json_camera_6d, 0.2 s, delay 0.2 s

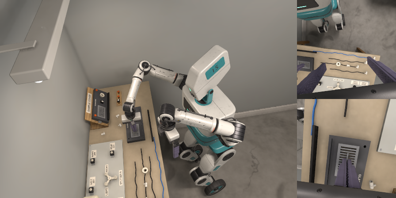R -100 220 1601, 11 65 75, -99 17 0, 3. L 104 224 1104, 11 65 75, 39 67 -63, 128. Base. Camera 1384, -11 -65 -75
{"right": {"position": [-0.100, 0.220, 1.601], "rotation": [0.130, 0.741, -0.659, -0.985, 0.170, -0.003], "gripper": 0.003}, "left": {"position": [0.104, 0.224, 1.104], "rotation": [0.915, -0.359, 0.181, 0.388, 0.669, -0.634], "gripper": 0.128}, "base": [0.000, 0.000, 0.000]}

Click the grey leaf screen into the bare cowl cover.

{"right": {"position": [-0.098, 0.234, 1.616], "rotation": [0.129, 0.740, -0.660, -0.986, 0.168, -0.004], "gripper": 0.000}, "left": {"position": [0.104, 0.224, 1.104], "rotation": [0.915, -0.359, 0.181, 0.388, 0.669, -0.634], "gripper": 0.128}, "base": [0.000, 0.000, 0.000]}
